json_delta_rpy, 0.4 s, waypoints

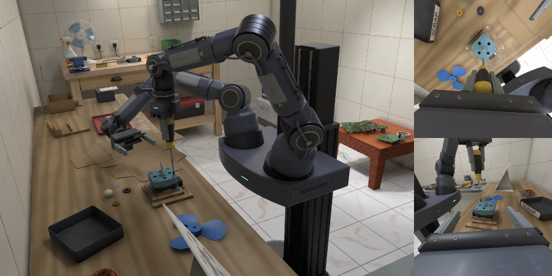R 468 -208 131, -26 96 -7, 97 26 0, 110. L 409 -26 229, 0 0 -100, -75 -66 0, 29. Base. Camera 727 977 640, -38 -84 -38, -90 43 -5

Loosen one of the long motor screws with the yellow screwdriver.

{"right": {"position": {"x": 0.2, "y": 0.2, "z": 0.1}}, "left": {"position": {"x": -0.8, "y": 3.2, "z": -1.6}, "rotation": {"roll": 0.0, "pitch": 0.1, "yaw": 56.7}, "grip": 0.00}, "base": {"forward": 0.1, "left": 0.0, "turn_left": 0.0}}
